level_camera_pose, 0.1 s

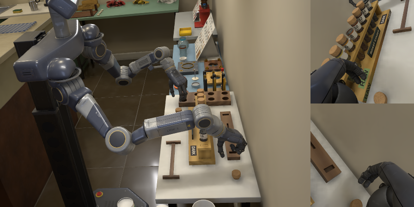R 200 827 1005, 0 100 1, 96 0 27, 50, tips 15 14 124, 24 79 125, 7 79 126, -10 40 66, -21 39 60. L 23 825 1483, -1 100 -2, -63 1 78, 51, tips 15 -14 124, 24 -80 125, 7 -79 125, -10 -40 66, -21 -39 59. Base. Camera 929, -6 50 87, 99 11 0
R550707501500600501596500527050t500500500i500500500m500500500r500500500l500500500 L506706621499600498437501578051t500500500i500500500m500500500r500500500l500500500 B500500500

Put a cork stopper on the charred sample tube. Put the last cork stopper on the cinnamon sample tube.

R553712495500600501596500527050 L505711621500600499441501581051r500500499
